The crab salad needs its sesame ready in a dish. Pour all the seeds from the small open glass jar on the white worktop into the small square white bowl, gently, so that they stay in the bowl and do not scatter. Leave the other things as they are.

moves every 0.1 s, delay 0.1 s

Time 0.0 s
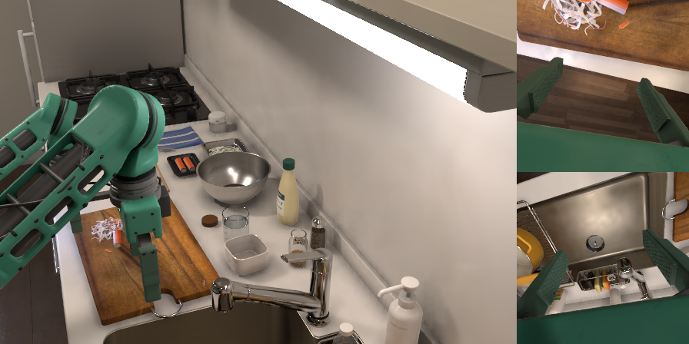C529 R458641422500600500464500593104e395613360 L394685528500600500536500407104e335645458

hold
B504502505
B513508517
B526516533
B538525549
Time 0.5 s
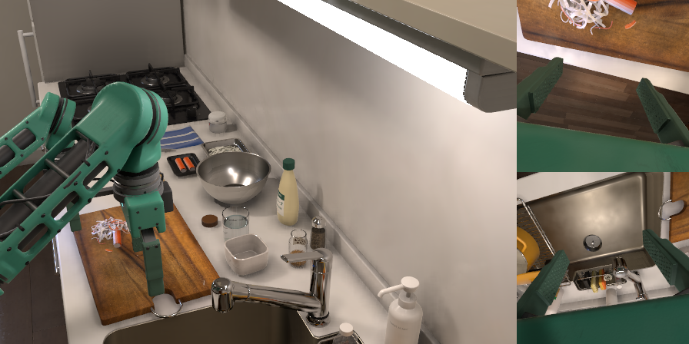C529 R458641428500600500461500592104e397614363 L391685531500600500539500408104e334646459

B547531561
B551535567
B551535567
B548532563
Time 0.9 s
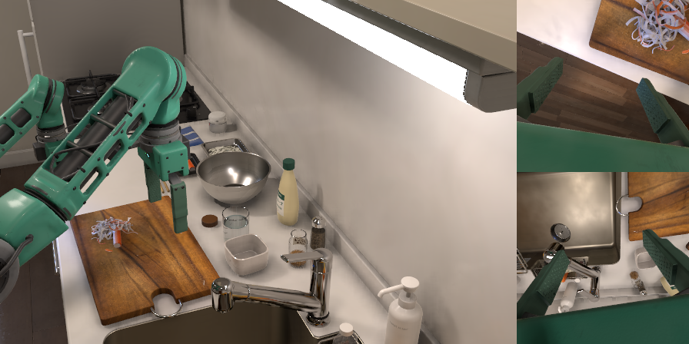C529 R459641469500600500446500584104e409613392 L375684560500600500554500416104e332646477

B541527555
B532521542
B520513526
hold
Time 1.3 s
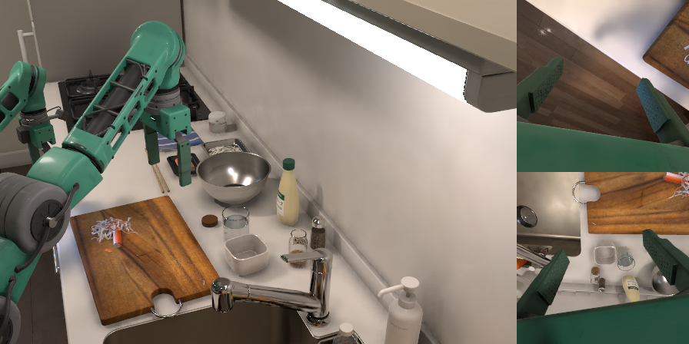C529 R454641503500600500434500575104e417613422 L358684581500600500566500425104e327646493

hold
hold
hold
hold
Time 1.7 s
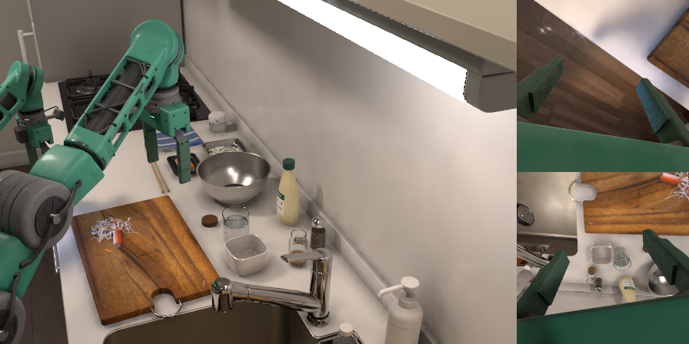C529 R454641504500600500434500575104e417613425 L357685581500600500566500425104e326646495

hold
R502502500501496499500
R506505501502491498495
R511511502503483495500
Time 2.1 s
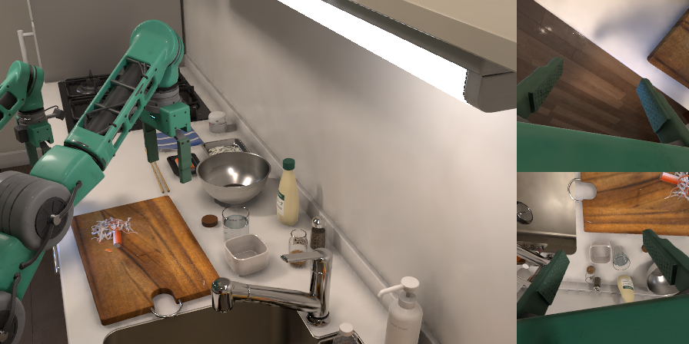C529 R455641504501600501431500573104e417614425 L357684581500600500566500425104e326645495

R516515503504476493490
R519520504504469490500
R523522504504465488486
R524523504503464486500
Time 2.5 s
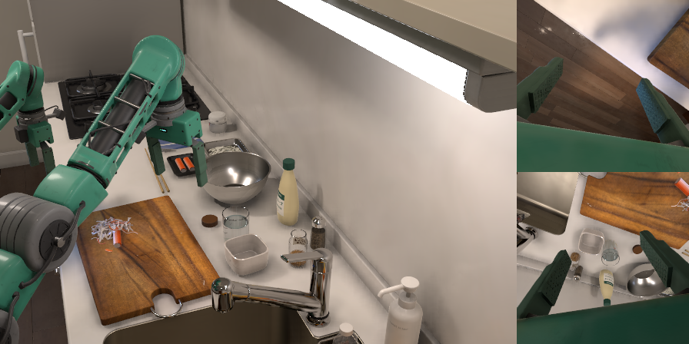C529 R461647506510599508411505544092e417623424 L357685581500600500566500425104e326645495

R524522504503463486495
R524523505501463484500
R524522505500464483494
R524523505499464482500
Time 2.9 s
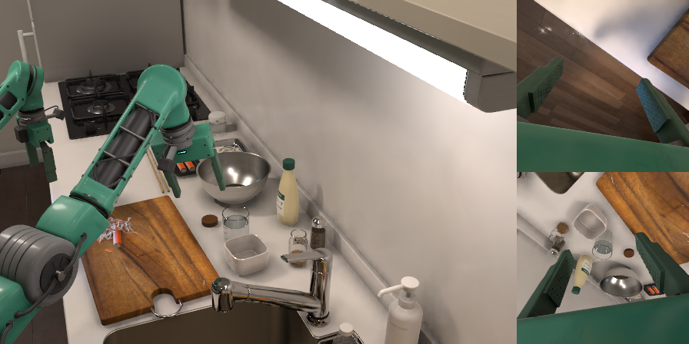C529 R472657508524595520404526490080e417637419 L357685581500600500566500425104e326645495

R524522504498465482494
R524522504496466480500
R524522504495466479494
R523522504494467478500
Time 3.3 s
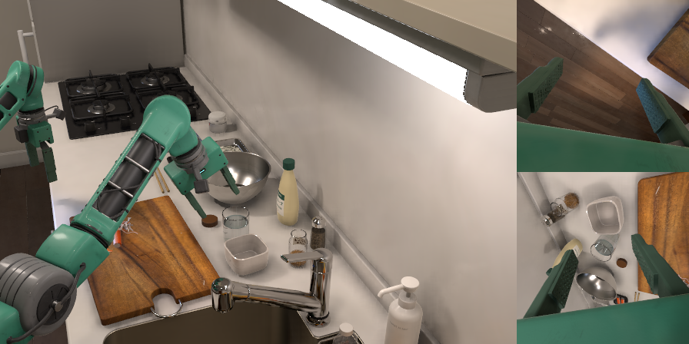C529 R480665510535589530425545452073e416644415 L357685581500600500566500425104e326645495

R524521504494468477496e496519486
R524521504493469476500e495517485
R524521504491470476500
R523522504490471475500
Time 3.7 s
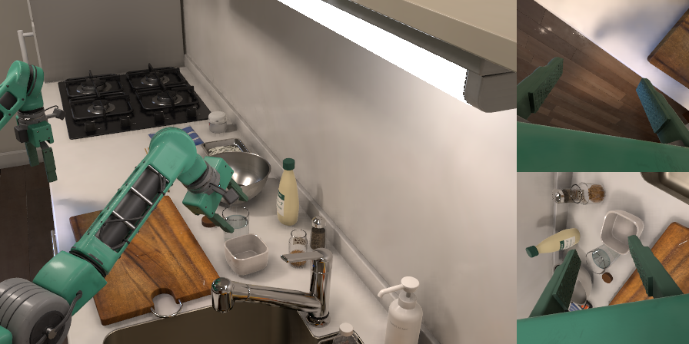C529 R489673511546580540469556423066e415652410 L357685581500600500566500425104e326645495

R523521504489472474500
R523521503488473473500
R523520503488474472500
R523520504487475472500
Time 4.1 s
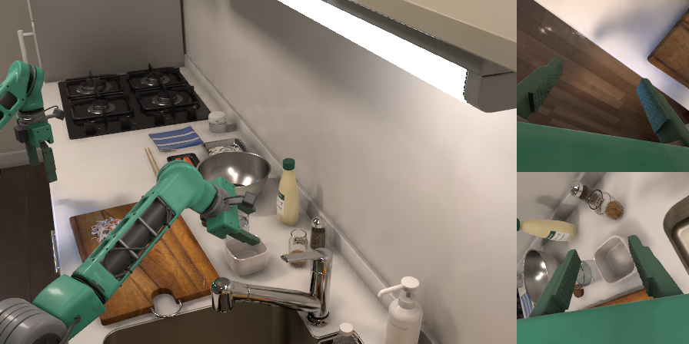C529 R498682513555568548520545413066e414658405 L357685581500600500566500425104e326645495

R523521504486476471500
R521519503486480473500
R518517502488483476500
R513510502492488483500
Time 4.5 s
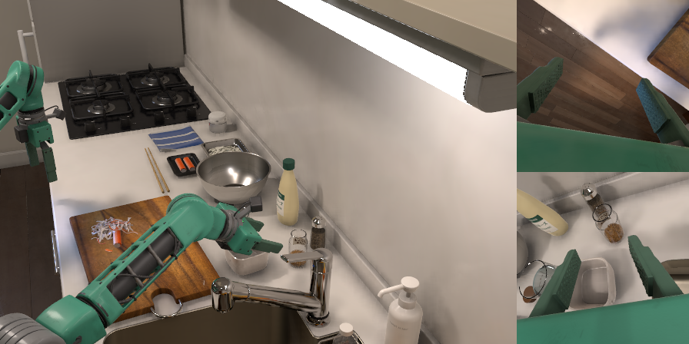C529 R507689515563555555558514420066e414663403 L357685581500600500566500425104e326645495

R508507501495493489500
R504503501497497494500
R501503500
hold
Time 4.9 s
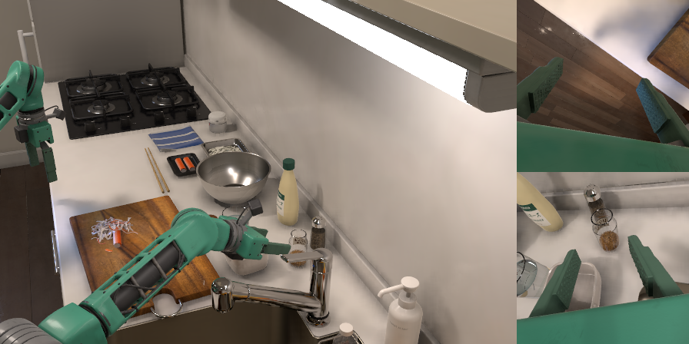C529 R510692515565550557566500425066e414665402 L357685581500600500566500425104e326645495

hold
hold
hold
R500500499
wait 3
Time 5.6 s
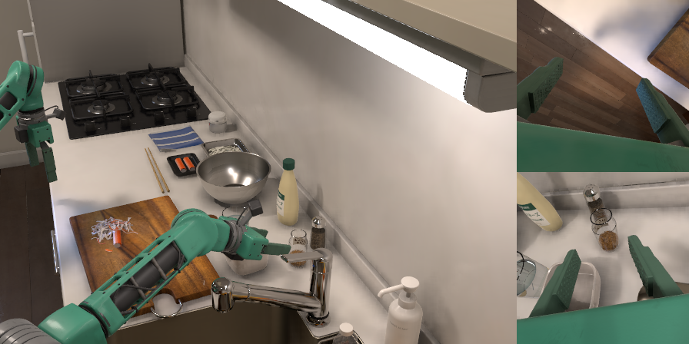C529 R510692515565550557566500425066e414665402 L357685581500600500566500425104e326645495

R504502502
R508504504
R514508509
R518512513
R521516516
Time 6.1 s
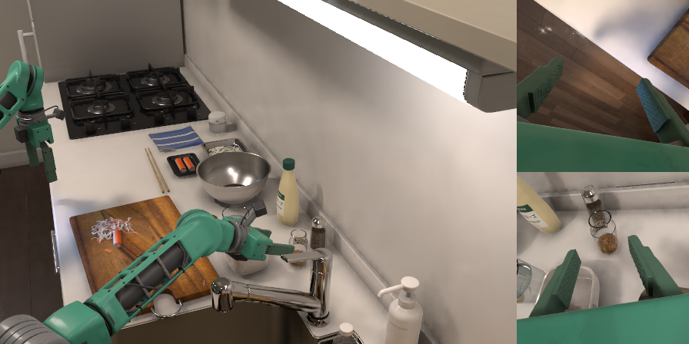C529 R513693517565550557566500425066e416664404 L357685581500600500566500425104e326645495

R522516517
R519513515
R515510512
R509507507
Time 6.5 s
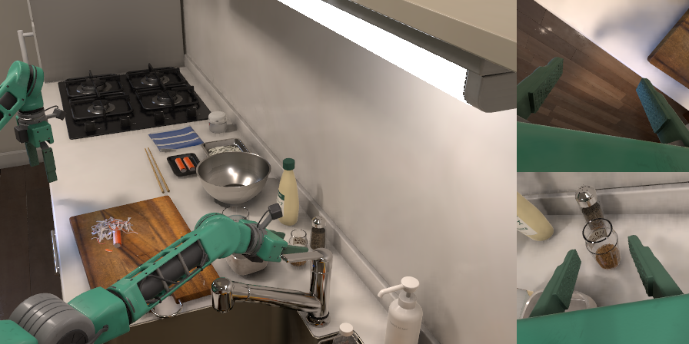C529 R521699523565550557566500425066e423660412 L357685581500600500566500425104e326645495

R505505504
hold
hold
R500500500
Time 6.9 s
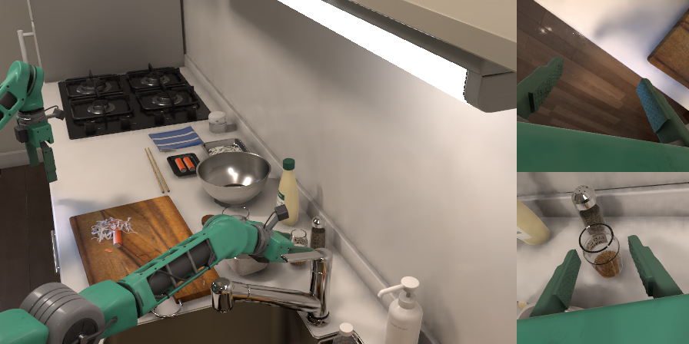C529 R523701525565550557566500425066e425658414 L357685581500600500566500425104e326645495

R500500500500500500467
hold
hold
hold
hold
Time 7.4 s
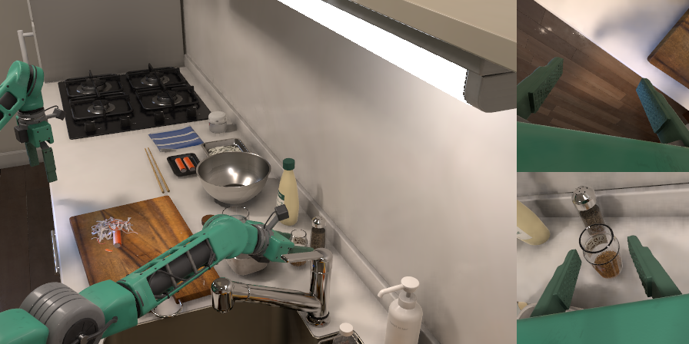C529 R523701525565550557566500425061e425658414 L357685581500600500566500425104e326645495

hold
hold
hold
hold
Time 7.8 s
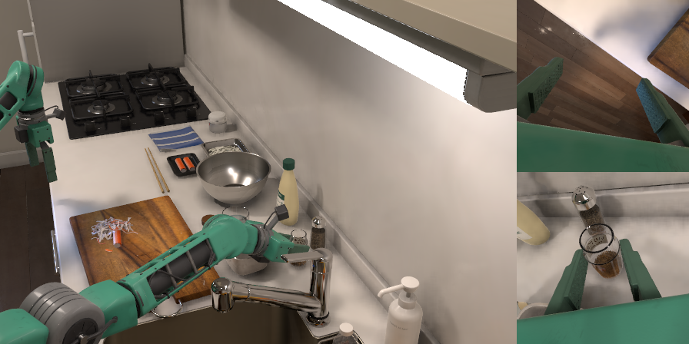C529 R523701525565550557566500425044e425658414 L357685581500600500566500425104e326645495

hold
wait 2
R500498499
R499495499
R497489498499499498500
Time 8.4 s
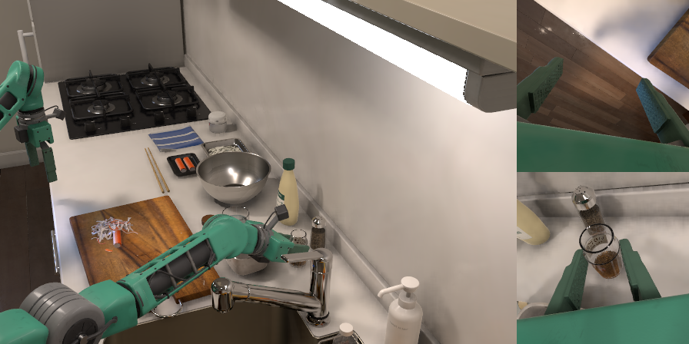C529 R523701525565550557566500425043e425658414 L357685581500600500566500425104e326645495

R495484497497497496500
R492483495494495493500
R490484494492493490500
R488487494489490486500
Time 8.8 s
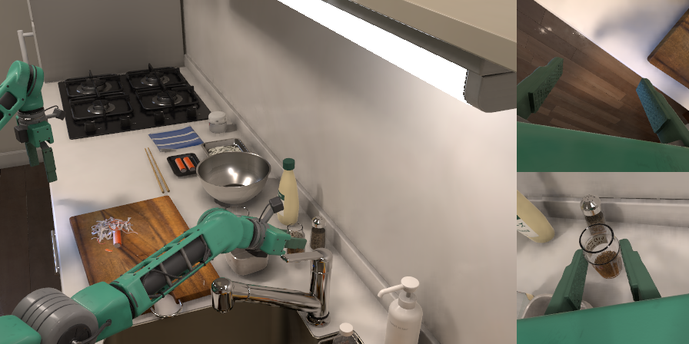C529 R521696523566549557569492428043e423659412 L357685581500600500566500425104e326645495

R488490494487489483500
R488492495486489482500
R487492495485489481500
R487492495485489481500
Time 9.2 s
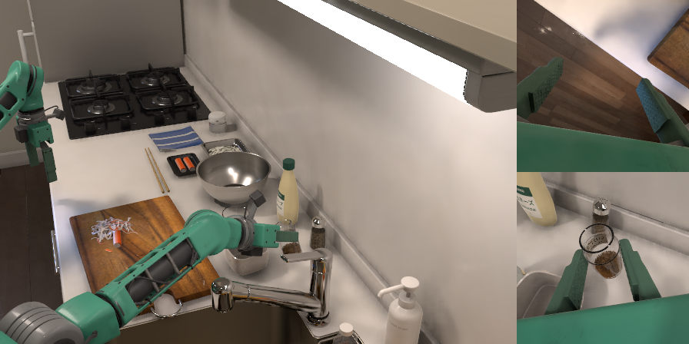C529 R516692521568544559574464443044e419662407 L357685581500600500566500425104e326645495

R487493494485489482500
R488493494485489482500
R488493494485490482500
R489494495487492483500
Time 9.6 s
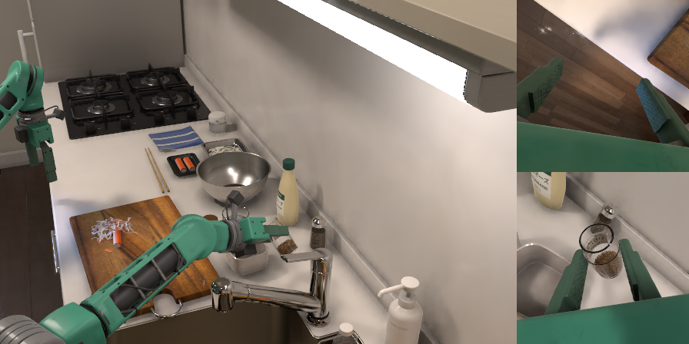C529 R511689519569539561568436464044e414664403 L357685581500600500566500425104e326645495

R490495496488493485500
R493497497491495489500
R495498498494496493500
hold
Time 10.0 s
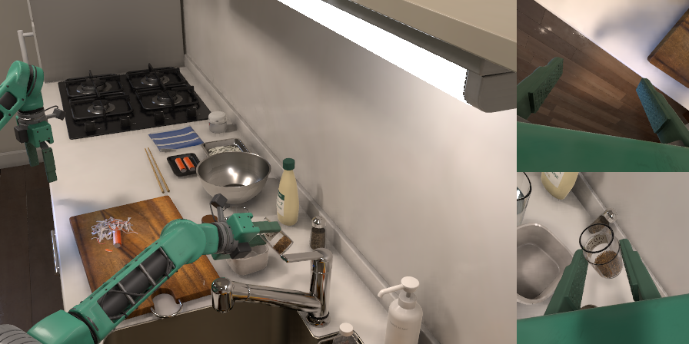C529 R507687517571535562556420480044e411665399 L357685581500600500566500425104e326645495

hold
hold
hold
hold
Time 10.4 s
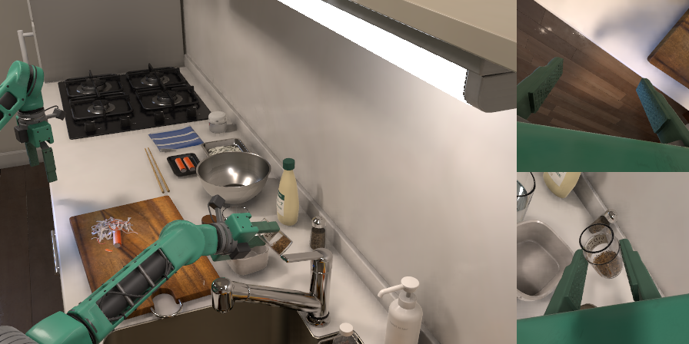C529 R507687517570534562556419482044e410666399 L357685581500600500566500425104e326645495

R500500500499500498500
R500500500497499496500
R500499501494497493500
R500499502492495490500
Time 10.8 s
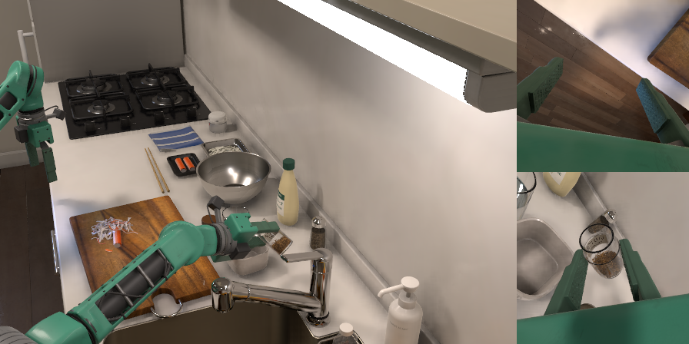C529 R507687517571534562553417485044e410666399 L357685581500600500566500425104e326645495

R500499502490494488500
R500500502488494486500
R499500502488494485500
R499500503488494484500
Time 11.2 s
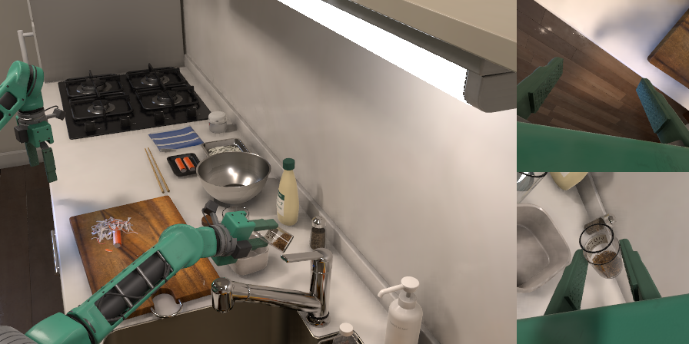C529 R507687518572530563538408501044e410666399 L357685581500600500566500425104e326645495

R498500503487494484500
R498499504487495484500
R498499504487495485500
R497500504487495485500e499495501 Le500501500
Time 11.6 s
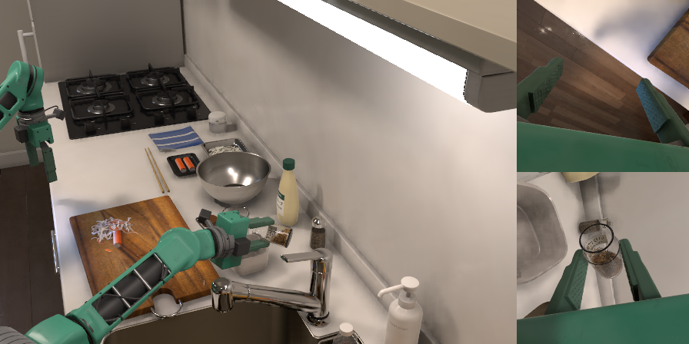C529 R506687519573525564517403519044e410666399 L357685581500600500566500425104e326645495

R497500503488495485500e499496501
R497500503489496486500
R498501502489497487500
R498499502490497488500
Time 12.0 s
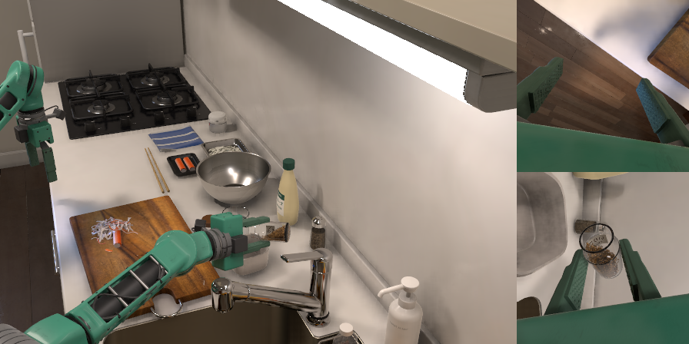C529 R505687520573521565496407535044e409665399 L357685581500600500566500425104e326646495

R498499502492497490500
R498501502493498492500
R499501502494498492500
R499500502494498492500
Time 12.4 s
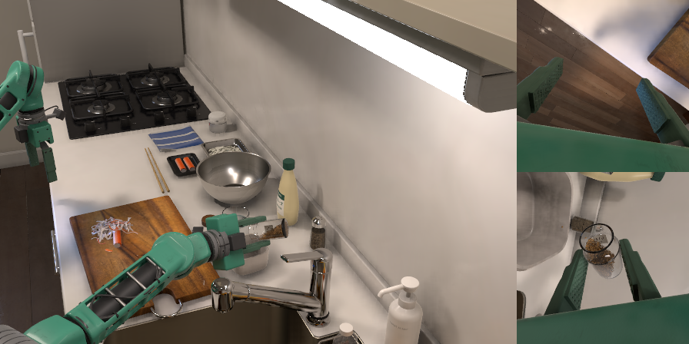C529 R504687521574518565482412545043e409665399 L357685581500600500566500425104e326646495

R499500502494498492500
R498500502493499492500
R498501502493499492500
R498500502493498492500
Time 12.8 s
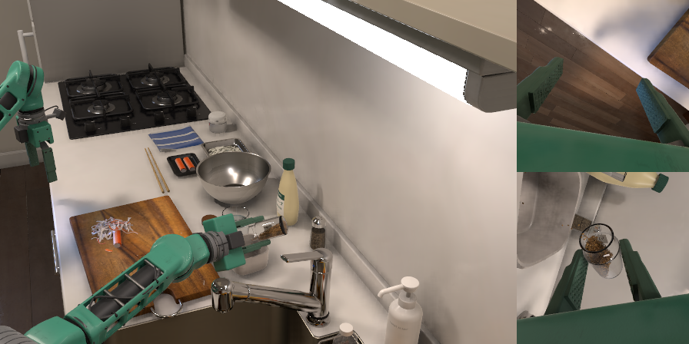C529 R504688522574516565472419552043e409666400 L357685581500600500566500425104e326646495

R498500502493498492500
R498500502493498491500
R498500502494499491500
R498499502493499491500
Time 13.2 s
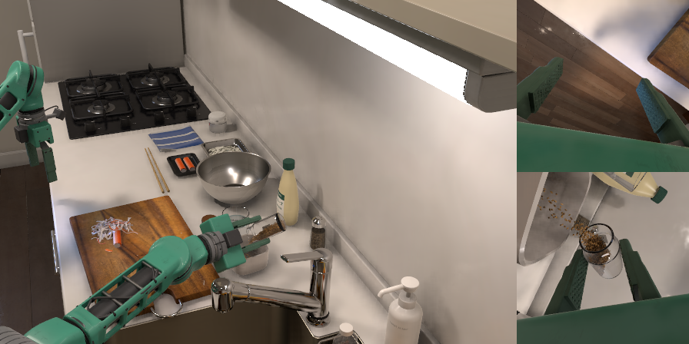C529 R503688522574513566460430559043e409667400 L357685581500600500566500425104e326646495

R497499502493499492500
R497499502493499492500
R497499502493499491500
R496499502492499491500
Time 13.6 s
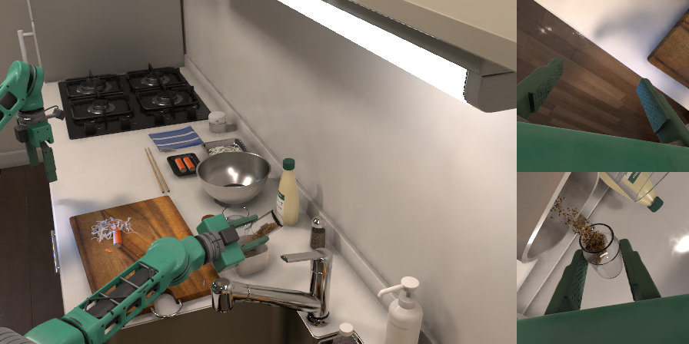C529 R502687523575511565453439564043e408668400 L357685581500600500566500425104e326646495

R495498502491498490500
R495499502491499489500
R494499502491499488500
R494497503490499488500
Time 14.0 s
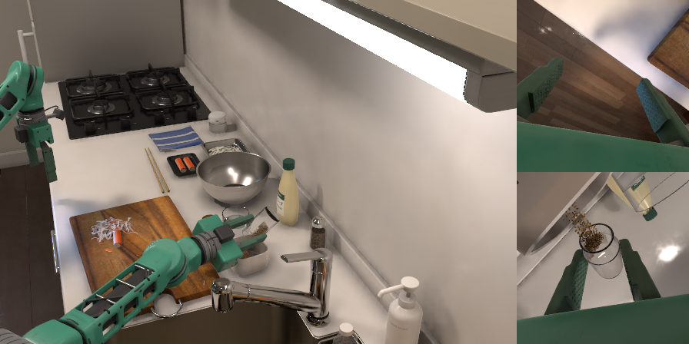C529 R500687524575508566444455569043e408668400 L357685581500600500566500425104e326646495

R494494503489499487500
R494493502489499487500
R494493501489499487500
R495492501489499487500
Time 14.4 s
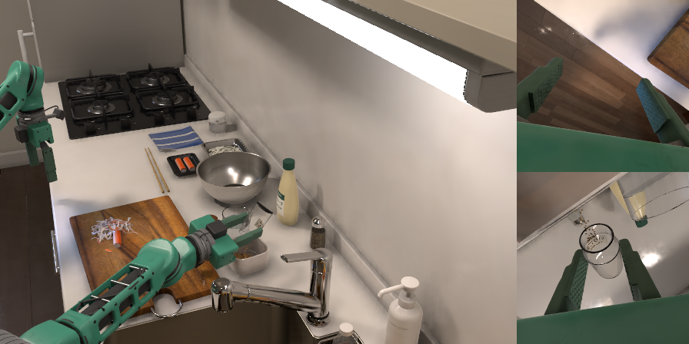C529 R498685525575504566437476574043e407668400 L357685581500600500566500425104e326646495

R496493502489500487500
R497492502489500487500
R497494502488500487500
R498496502488500488500
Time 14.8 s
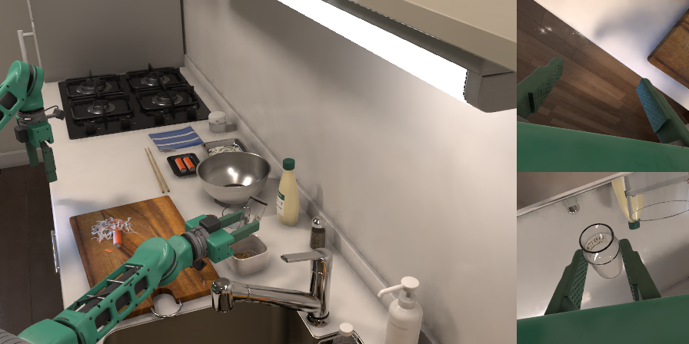C529 R496682525575501566434499575043e406668400 L357684581500600500566500425104e326646495

R498498503487500489500
R498498504488500489500
R499498504488500490500
R499500503490500491500
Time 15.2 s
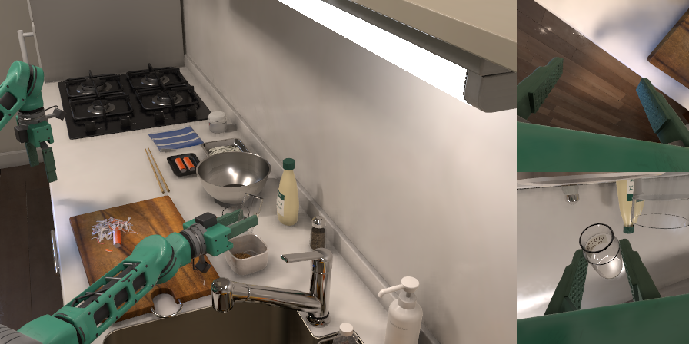C529 R495681527575500566436522573043e406666401 L357685581500600500566500425104e326646495

R500498503493500494500
R500500502495500496500
hold
hold
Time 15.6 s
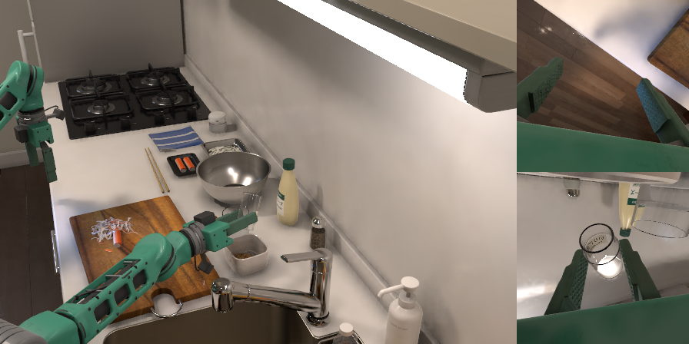C529 R495681528575500566438534571043e407664402 L357685581500600500566500425104e326646495

hold
R501500499503500503500
R502499499506500507500
R504499498512500514500
R506499498517501520500
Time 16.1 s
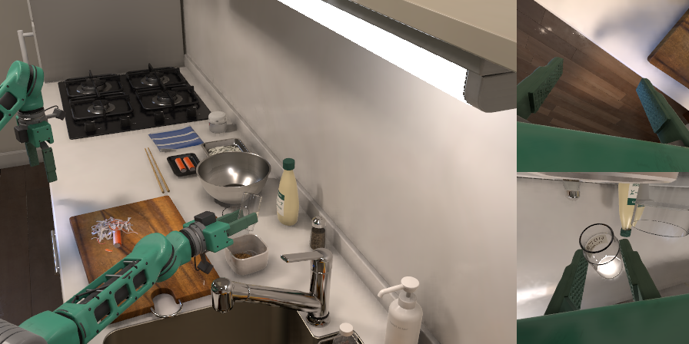C529 R495681527575501566437529572043e407664402 L357685581500600500566500425104e326646495

R509501497523501525500
R509502497526502528500e503502500
R510503497527503531500e503502500
R509504497527504531500e504500501
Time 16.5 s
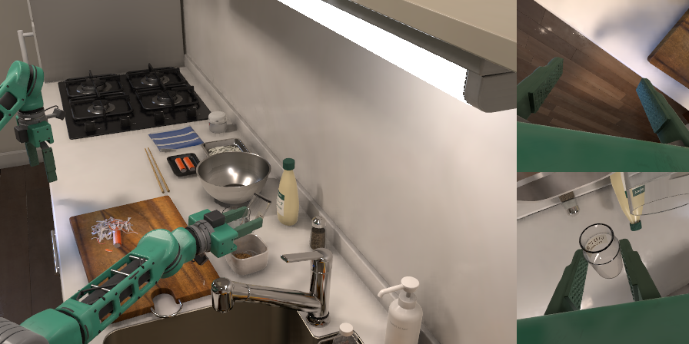C529 R498681526575507566435487575043e408664402 L357685581500600500566500425104e326646495

R510504497527505531500
R510506496527505531500
R509505496527506530500
R509505496527507530500
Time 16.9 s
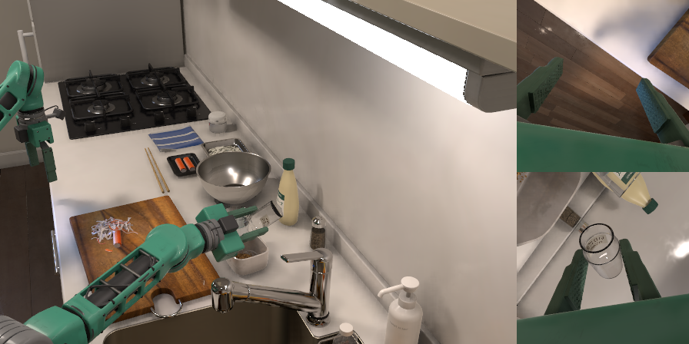C529 R502683525574515565457436564043e409663402 L357684581500600500566500425104e326646495

R510505497526508531500
R510504497526509531500
R510504497526510530500
R509506496526511530500
